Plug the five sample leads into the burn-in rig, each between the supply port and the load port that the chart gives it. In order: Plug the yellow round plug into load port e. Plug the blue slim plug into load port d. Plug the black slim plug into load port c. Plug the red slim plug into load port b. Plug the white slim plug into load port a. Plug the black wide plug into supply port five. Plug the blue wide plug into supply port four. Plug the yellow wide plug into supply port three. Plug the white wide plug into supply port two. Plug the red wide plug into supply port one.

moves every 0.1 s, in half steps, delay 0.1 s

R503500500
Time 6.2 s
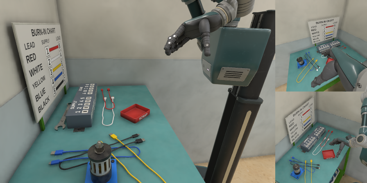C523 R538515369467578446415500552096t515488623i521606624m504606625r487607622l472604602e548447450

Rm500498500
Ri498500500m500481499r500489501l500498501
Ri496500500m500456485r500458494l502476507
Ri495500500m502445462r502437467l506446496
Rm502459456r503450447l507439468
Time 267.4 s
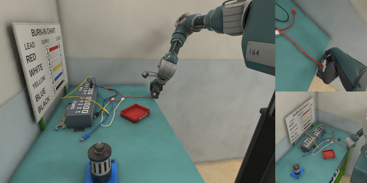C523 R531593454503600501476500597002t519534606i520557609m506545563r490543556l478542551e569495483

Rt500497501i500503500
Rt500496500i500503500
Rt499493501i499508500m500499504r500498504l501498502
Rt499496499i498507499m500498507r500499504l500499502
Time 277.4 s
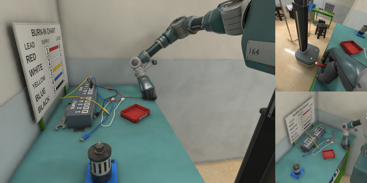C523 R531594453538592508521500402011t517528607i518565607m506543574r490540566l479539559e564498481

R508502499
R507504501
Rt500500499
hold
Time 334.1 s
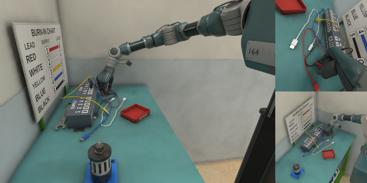C523 R463588460496597523457519412010t515529624i515564625m506544574r490540566l479539559e549508472

R504500495495502488500t500505500i500495500
R502500494495502491500
Rt500504500i501495500
Rt500504500i501495500
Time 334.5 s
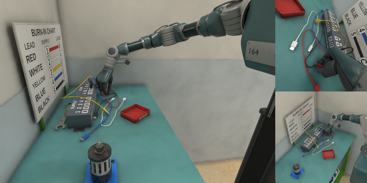C523 R463589459502598520457519412003t515534624i516560625m506544574r490540566l479539559e547509470

Ri501495500
Rt500504500i500495500
Rt500501500i500498500
Rt501510497i502490496m500500499r500500499l500500499
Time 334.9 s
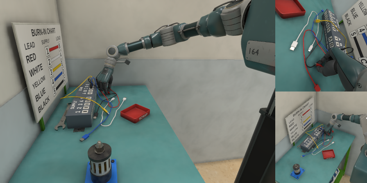C523 R463589459502598520457519412000t515536625i516556626m506544574r490540566l479539559e547509470

Rt502519493i504481492m500500497r500500497l500500497
Rt502524490i504476489l501500497
Rm500500497r500500497
Ri496481490m500500497r500500497l501501498
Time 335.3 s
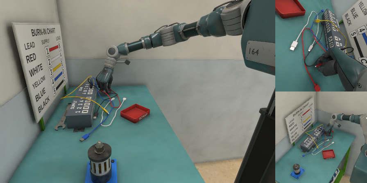C523 R463589459502598521457519412000t511539623i522552625m506544572r490540563l479539557e547509470

Ri501479490m500500497l501501498
Rm500500497r500500497l500500498
R504496498t508520492i502480490m500500497r500500497l500500498
R511490499t508519493i503481491m500500497l500500498
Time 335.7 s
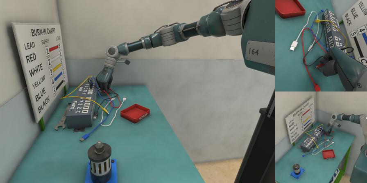C523 R463589459502598521457519412000t509539623i517552625m506544568r491540560l479540554e547509470

R520482498i503482491m500500497r499501498l500501498
R529474496500502500500t508518493i502483492m500500497
R538470495497506500500t508518494m500501498r500501498l500501499
R556466489496514499500t508517494i503483493m500501498r500501499l500501499
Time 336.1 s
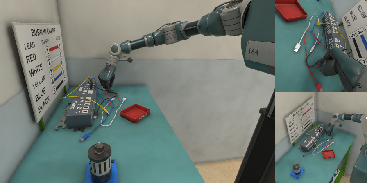C523 R468585459502598521457519412000t509539623i517552625m507544564r490541557l479540552e550507473

R572462485493522499500
R585464482493522499500i502484493r500502499
R589472483493518499500
R591486485496514499500
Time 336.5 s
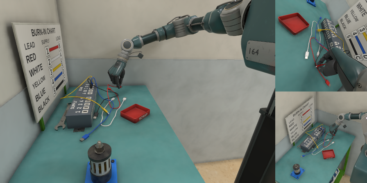C523 R483578456505599516445516418000t510539623i521552625m506545563r490542556l478541551e564498481

R593500489497508500500
R593512492498504499500
R592518493e550464508
R592520493
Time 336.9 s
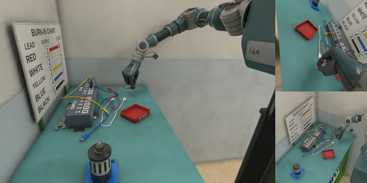C523 R502579454506599514440515421000t510540623i523551625m506545563r490543556l478541551e578486485

R592518493
R595520493
R593520492
R592520493
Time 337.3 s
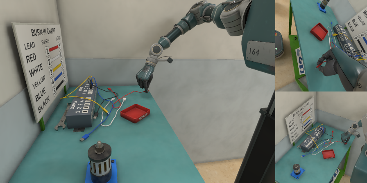C523 R522583453506599513440514421000t510541623i523551625m506545563r490543556l478541551e588479486

R583520494
R553518492
R519514490
R495512491
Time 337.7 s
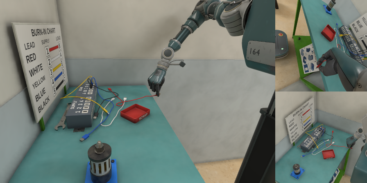C523 R536587452506599513440514421000t509541623i523551625m506545563r490543556l478541551e594473485

R488510493
R490504494
hold
hold
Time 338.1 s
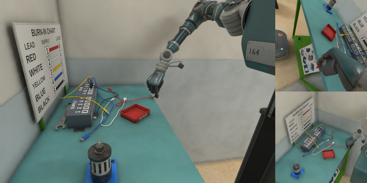C523 R534589451506599513440514421000t509541623i523551625m506545563r490543556l478541551e592475485

hold
hold
hold
R501500496
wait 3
R495504496
R494506495
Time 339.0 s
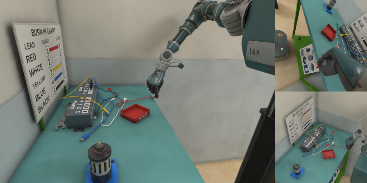C523 R534589451506599513440514421000t509541623i523551625m506545563r490543556l478541551e592475485

R494508495
R497506497502500501500
R500504497
R500500497
